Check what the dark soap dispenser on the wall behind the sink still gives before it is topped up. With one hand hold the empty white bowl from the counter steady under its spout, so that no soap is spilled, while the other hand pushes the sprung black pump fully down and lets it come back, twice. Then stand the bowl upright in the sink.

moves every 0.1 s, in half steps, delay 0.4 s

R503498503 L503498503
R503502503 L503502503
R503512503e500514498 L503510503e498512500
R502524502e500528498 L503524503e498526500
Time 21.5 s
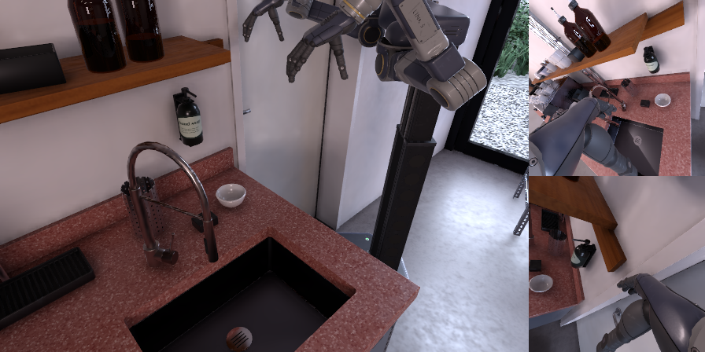C535 R498569556500600500400500505096t515488623i521606624m504606625r487607622l472604602e534554624 L529564444501600500600499494096t515512623i521394624m504394625r487393622l472396602e606569440

R502536502e500538498 L503534503e498538500
R503544503e498544500 L502544502e498546500
R503552503e498548502 L502550502e500550498
R503546503e498544500 L503546503e500546500
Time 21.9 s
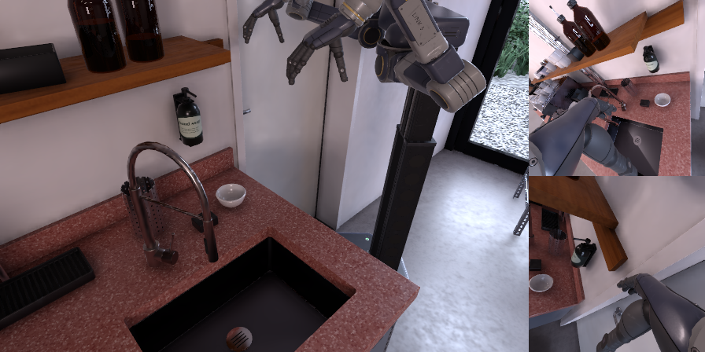C535 R498572556500600500400500505096t515488623i521606624m504606625r487607622l472604602e534555624 L529566444501600500600499494096t515512623i521394624m504394625r487393622l472396602e606570440

R503540505e500542498 L503540503e498542500
R503540505e500544498 L503540503e498542500
R503542503e500544498 L503540503e498544500
R503540503e500542498 L503540503e498542500
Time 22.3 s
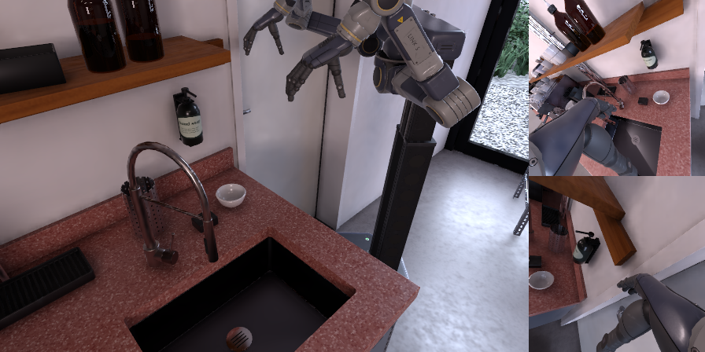C535 R498583556500600500400500505096t515488623i521606624m504606625r487607622l472604602e533567625 L529578444501600500600499494096t515512623i521394624m504394625r487393622l472396602e607582440

R502538502e500542498 L502538502e496542499
R502542502e498544498 L502540502e498542500
R503540503e498542498 L503540503e498542500
R503536503e500538498 L503536503e498540500
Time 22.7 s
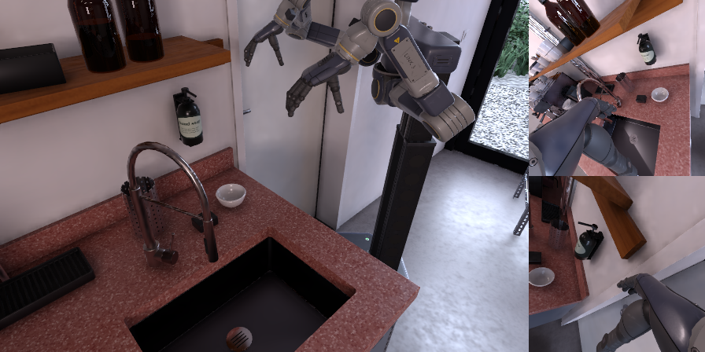C535 R498591556500600500400500506096t515488623i521606624m504606625r487607622l472604602e533574625 L529586444501600500600499494096t515512623i521394624m504394625r487393622l472396602e607590440

R503536503e500538498 L503536503e498540500
R503538503e500540498 L503536503e498538500
R503538503e500540498 L503536503e498538500
R502530502e501536496 L502530502e496532501
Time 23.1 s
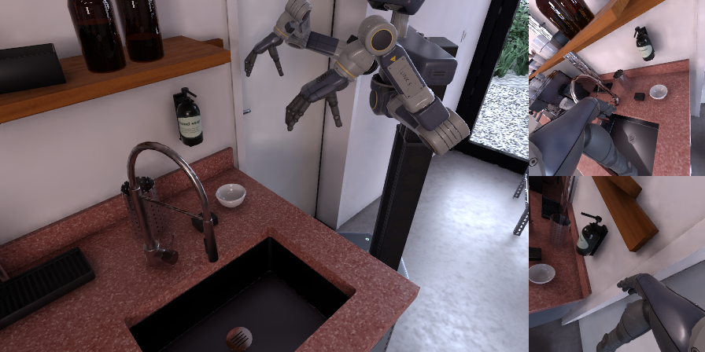C535 R498601556500600500400500506096t515488623i521606624m504606625r487607622l472604602e533585625 L529596444501600500600499494096t515512623i521394624m504394625r487393622l472396602e606601440

R502518502e503524495 L502518502e496522501
hold
hold
hold
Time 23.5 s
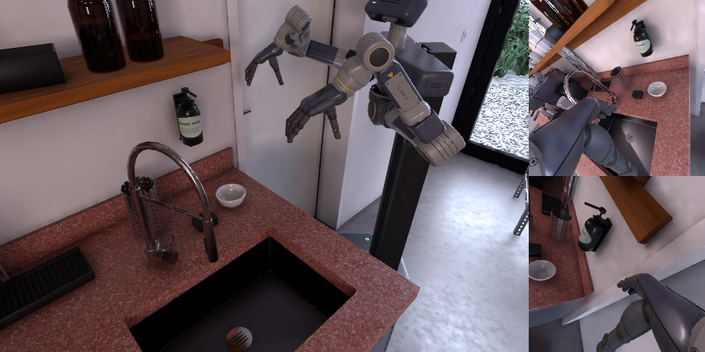C535 R498609556500600500400500505096t515488623i521606624m504606625r487607622l472604602e533591625 L529603444501600500600499494096t515512623i521394624m504394625r487393622l472396602e606607440

hold
hold
L492508509502494500500t500495501i500504501m500505500r500505500l500503502
L483518515506488501500t500489501i500512501m500512500r500512500l500509505
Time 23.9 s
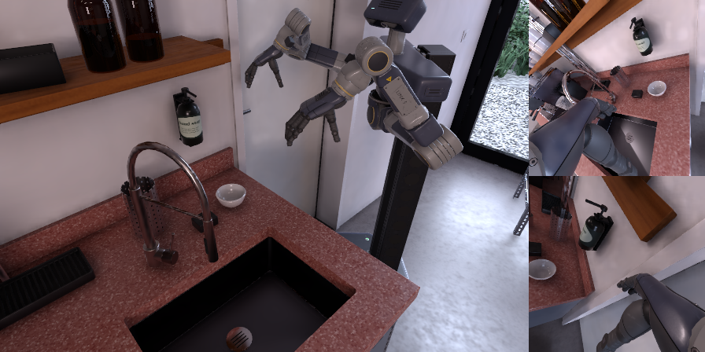C535 R498610556500600500400500505096t515488623i521606624m504606625r487607622l472604602e534594624 L529605444501600500600499494096t515512623i521394624m504394625r487393622l472396602e606610440

R503500503 L469528520510482502500t500488501i500513501m500512500r500512500
L458536524512476502500t500487500i500511500m500512500r500512500l501509504
L449542530514470503500t500488500i500511500m500512500r500512500l501510503
L446548532514468503500t500488500i500511500m500512500r500512500l500510502e484518497
L444550533516468503500t500487500i500511500m500512500r500512500l500512501e478516497
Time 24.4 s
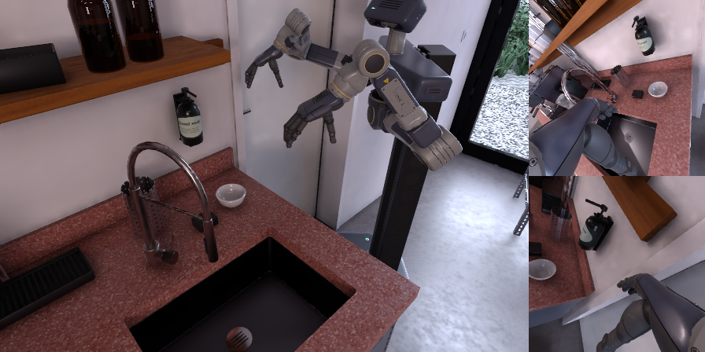C535 R498610556500600500400500505096t515488623i521606624m504606625r487607622l472604602e534594624 L526608446500600503600500501086t515504624i521404626m504402625r488402622l472401605e605612439

L446548533516466503500t500489500i500511500m500512500r500512500l500512500e472514498
L446548533516466503500t500490500i500511500m500511500r500511500l500511500e472516498
L444548533516466503500t500497500i500506500m500505500r500505500l500504500
L444550533516466503500t500498500i500504500m500503500r500503500l500503500
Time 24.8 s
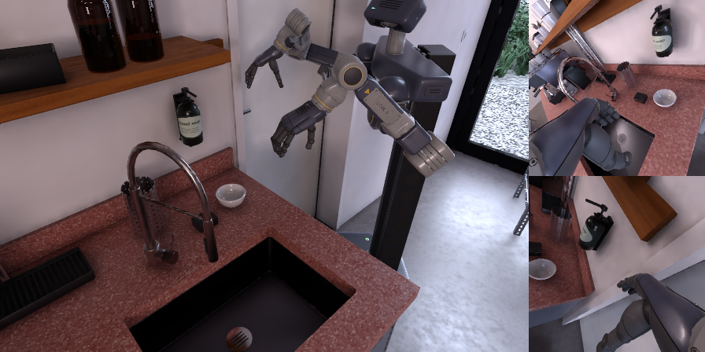C535 R498610556500600500400500505096t515488623i521606624m504606625r487607622l472604602e534594624 L516616451498599512598500520060t515491624i521416626m504415625r488415622l473413609e602615439

L446550533515466505500t500501500
L446548533515468505500t500495499i500504499m500503499
L446548533516468503500t500497500i500500499m500501500e452512506
L446550532516466503500t500495500i500502500m500501500e451510508
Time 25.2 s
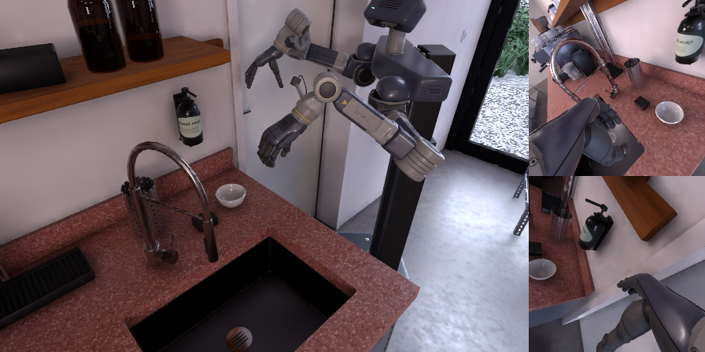C535 R498610556500600500400500506096t515488623i521606624m504606625r487607622l472604602e534594624 L503627459492597522590498544035t515479625i521429626m504428625r488428622l472426609e595618439

L449548530516466503500t500500501i500498500m500499500
L453548531516466503500t500501500
L455550527516466503500
L460550526516466503500
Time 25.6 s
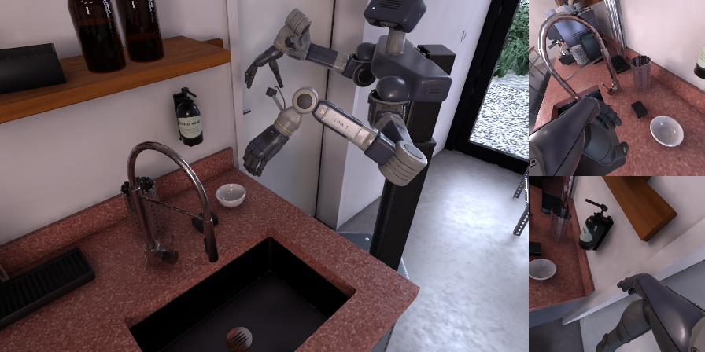C535 R498610556500600500400500506096t515488623i521606624m504606625r487607622l472604602e534594624 L490638466483594530577493564030t515476624i521432625m504431625r488429622l472427609e586622440

L464550523516466503500e460524516
L469550522516466503500e462520516
L473548521516466503500
L478546518516468503500
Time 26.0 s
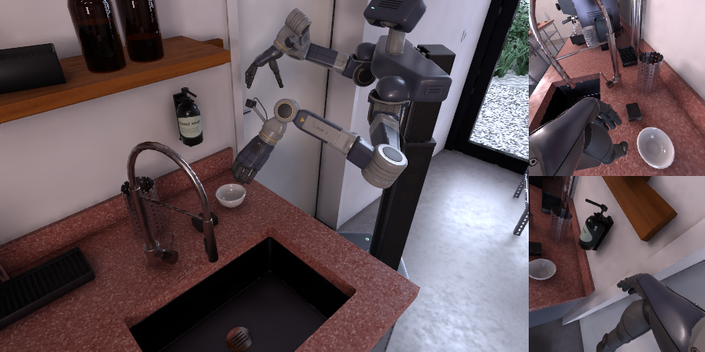C535 R498610556500600500400500506096t515488623i521606624m504606625r487607622l472604602e534594624 L477651473471589536556485582031t515476624i521430625m504430625r488429622l472427609e573628443

L483544515514470503500
L488540510512472502500
L492534509510476502500
L496524507508484502500
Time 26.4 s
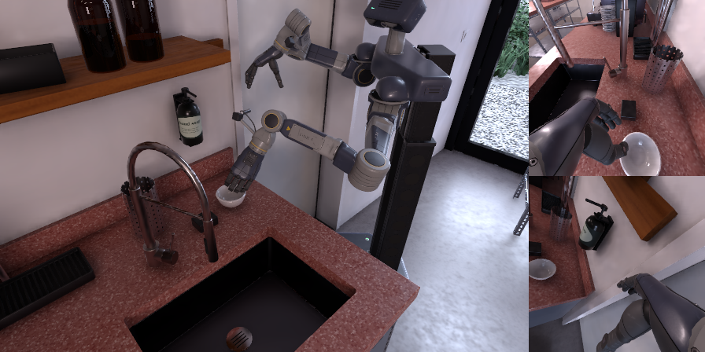C535 R498610556500600500400500506096t515488623i521606624m504606625r487607622l472604602e534595624 L471660477461584538537477590032t515477624i521430625m504430625r488429622l472427609e567631446

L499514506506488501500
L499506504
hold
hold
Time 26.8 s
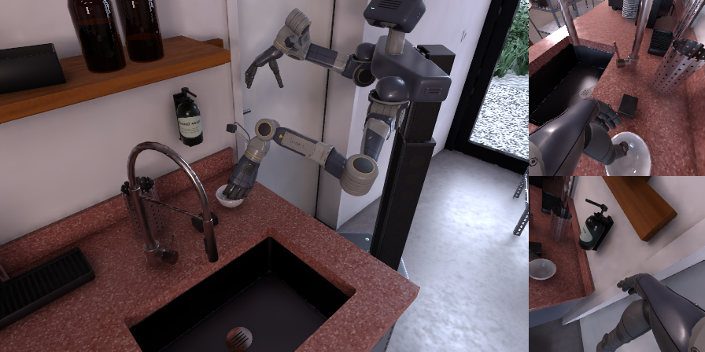C535 R498610556500600500400500505096t515488623i521606624m504606625r487607622l472604602e534594624 L467669480452580537518468593032t515477624i521430625m504430625r488429622l472427609e563638450

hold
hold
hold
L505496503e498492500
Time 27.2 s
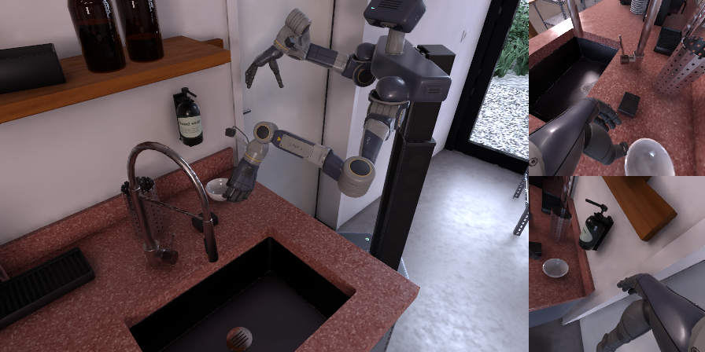C535 R498610556500600500400500505096t515488623i521606624m504606625r487607622l472604602e534594624 L466672480450579536513466593032t515477624i521430625m504430625r488429622l472427609e562640451

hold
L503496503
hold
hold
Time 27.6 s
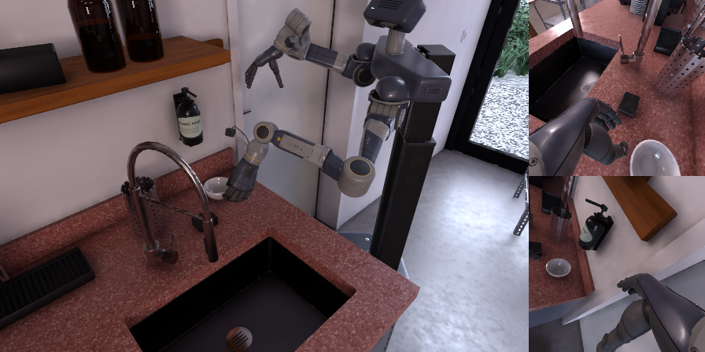C535 R498610556500600500400500505096t515488623i521606624m504606625r487607622l472604602e534594624 L466672480450579536513466593032t515477624i521430625m504430625r488429622l472427609e562639450

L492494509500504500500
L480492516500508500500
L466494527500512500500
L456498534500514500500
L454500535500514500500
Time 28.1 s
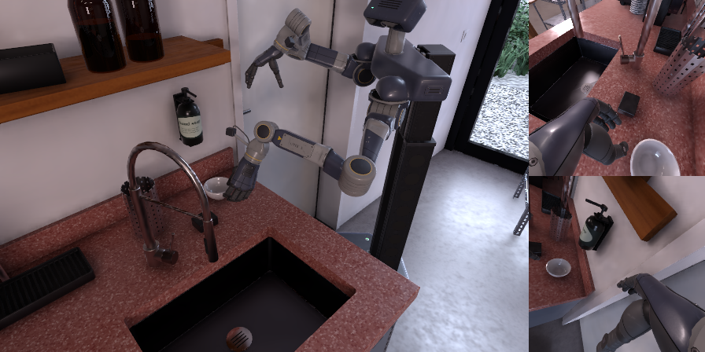C535 R498610556500600500400500505096t515488623i521606624m504606625r487607622l472604602e534594624 L466671480450579536514466593032t515477624i521430625m504430625r488429622l472427609e562638450

L458502532500514500500e464490523
L468500526500512502500
L480500518500508502500
L492498509
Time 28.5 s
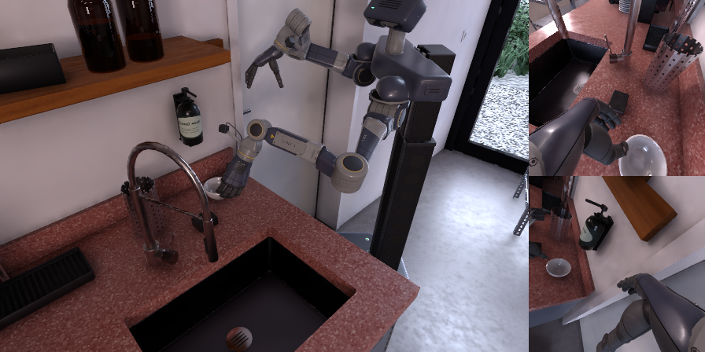C535 R498610556500600500400500505096t515488623i521606624m504606625r487607622l472604602e534594624 L459671486454579540521465591032t515477624i521430625m504430625r488429622l472427609e557638454

L499498504
hold
hold
L502508502
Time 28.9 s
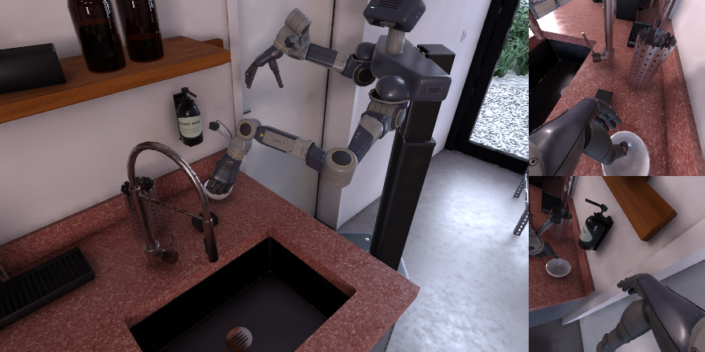C535 R498610556500600500400500506096t515488623i521606624m504606625r487607622l472604602e534594624 L452671491457579544529466589032t515477624i521430625m504430625r488429622l472427609e551636458

L502522502
L502536500
L504544501
L502544500e503516503
L503540503
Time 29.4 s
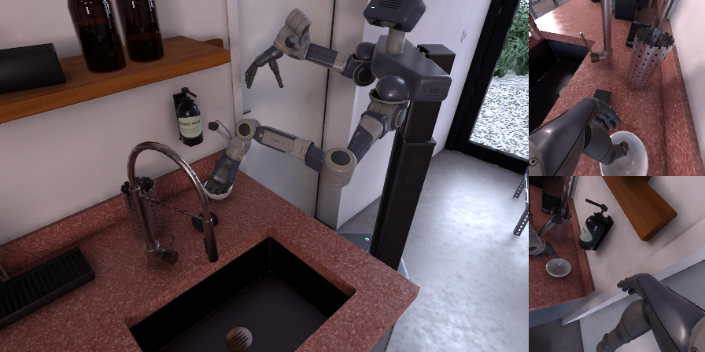C535 R498610556500600500400500505096t515488623i521606624m504606625r487607622l472604602e534594624 L451672492457579544529466589032t515477624i521430625m504430625r488429622l472427609e551637458

L504528501
L503520503
L502510502
hold
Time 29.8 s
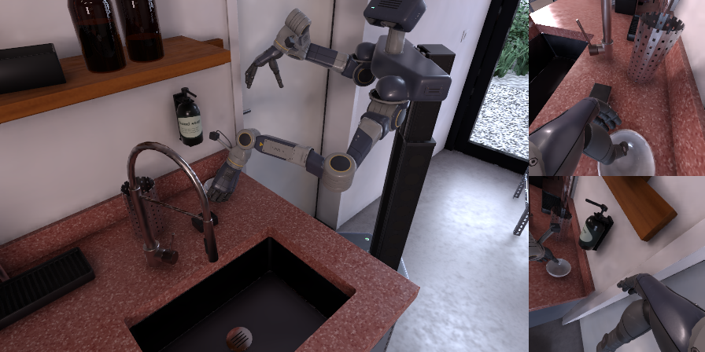C535 R498610556500600500400500505096t515488623i521606624m504606625r487607622l472604602e534594624 L451682491457579545529466589032t515477624i521430625m504430625r488429622l472427609e552642459

hold
hold
Lt500495500i500503500m500504500r500505500l500505500
hold
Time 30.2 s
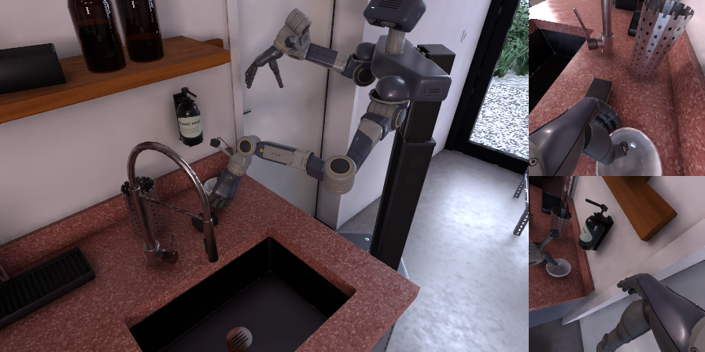C535 R498610556500600500400500505096t515488623i521606624m504606625r487607622l472604602e534594624 L451686491457579545529466589032t515477624i521430625m504430625r488429622l472427609e552644459

Lt500495500i500503500m500504500r500505500l500505500
Lt500496500i500503500m500504500r500505500l500505500
Lt500496500i500503500m500504500r500505500l500505500
Lt500496500i500503500m500504500r500505500l500506500
Lt500496500i500503500m500504500r500505500l500506500
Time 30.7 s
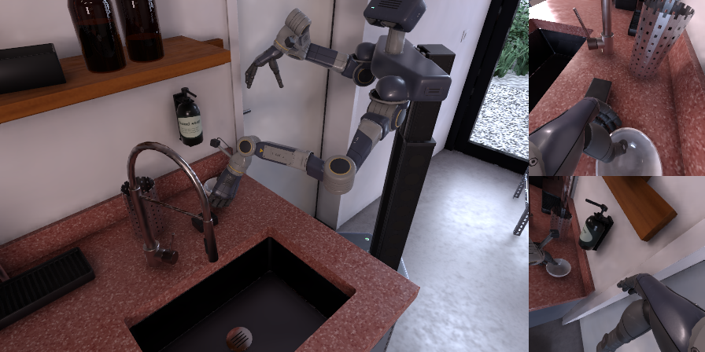C535 R498610556500600500400500505096t515488623i521606624m504606625r487607622l472604602e534594624 L451686491457579544529466589024t515472624i521432625m504433625r488434622l472432609e552644459

Lt500496500i500503500m500504500r500505500l500506500
Lt500496500i500503500m500504500r500505500l500506500
Lt500496500i500503500m500504500r500505500l500506500
Lt499496500i500504500m500504500r500506500
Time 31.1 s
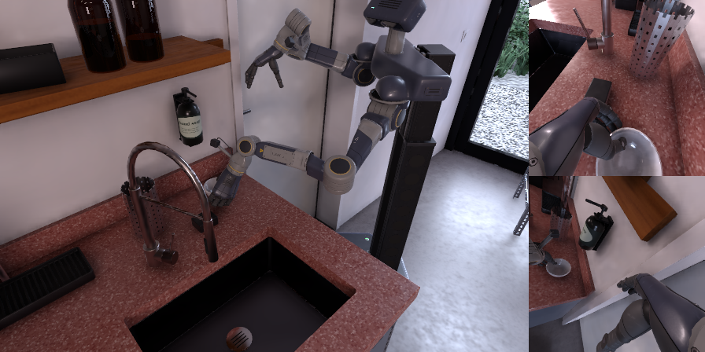C535 R498610556500600500400500505096t515488623i521606624m504606625r487607622l472604602e534594624 L451686491457579544529466589016t515468624i521436625m504438625r488440622l472438609e552644459

Lt499495500m500505500r500504500
Lt500501500i500504500m500505500
L502500500i500504500m500505500
Lm500499500
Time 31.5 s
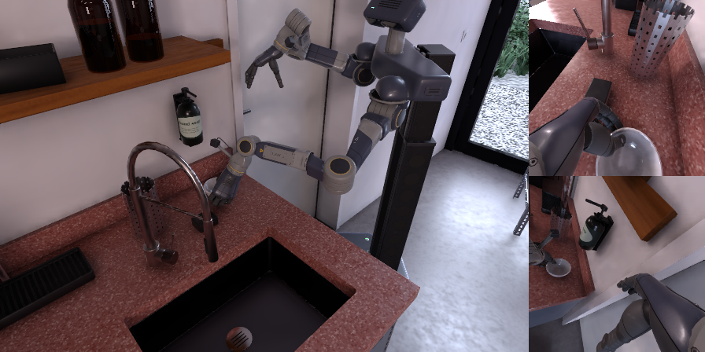C535 R498610556500600500400500505096t515488623i521606624m504606625r487607622l472604602e534594624 L451686491457579544529466589007t516463625i521440625m504443625r488446622l472446610e552644459

Li500504501m500498500
Li500504501m500498500
Lt500492498i500503499m500502499r500502500l501502500
Lt502479492i499509495m500506497
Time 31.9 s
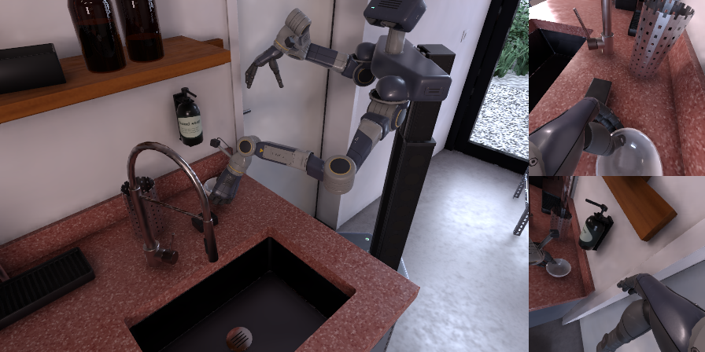C535 R498610556500600500400500505096t515488623i521606624m504606625r487607622l472604602e534594624 L451686491457579544529466589003t515464625i521445625m504448626r488449622l472447609e552644459

Rt505503501i500503499 Lt504467485i499514492m500509496
Rt534524502i501513494m500508499r500503499 Lt504465482i499517490m501509496
Rt557554489i503522488m500522494r499512496l498504497 Li498519490m501510495r501506497l500501500
Rt552579468i505531477m500535486r497525488l494507495 Lm501511495
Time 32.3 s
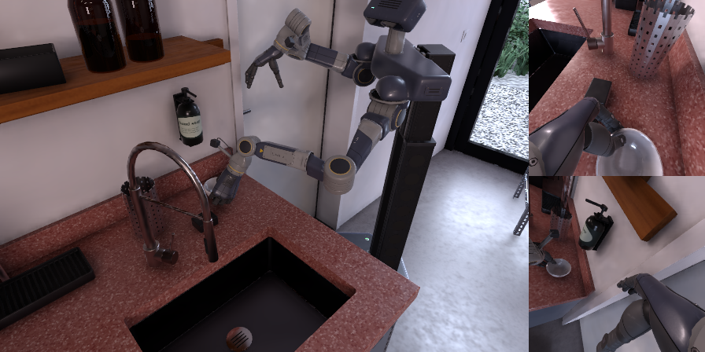C535 R498610556500600500400500505096t515488623i521606624m504606625r487607622l472604602e534594624 L451687491457579544529466589001t515463625i521448626m504447625r488450622l472448610e552644459

Rt514587454m500531484r496527484l491513489 Lt504469484i499521490r501506497
Rt485565462m501521486r497519487l491515486 Li497520490m501511494r501504498
Rt477535479m501512489r498510492l494511489
Rt488509496i499501499m500505495r498503497
